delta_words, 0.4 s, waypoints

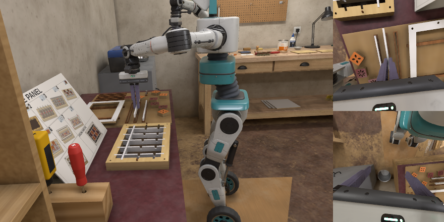R 62 169 1686, 0 100 0, -23 0 -97, 128. L -166 393 1145, 0 100 0, -100 0 -2, 5. Base. Camera 450, -2 35 94, 100 5 0

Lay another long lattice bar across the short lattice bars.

R right 0 L right 26 up 48 near 152 tipaway 1 cw 1 tipleft 11 close 5 B500500500
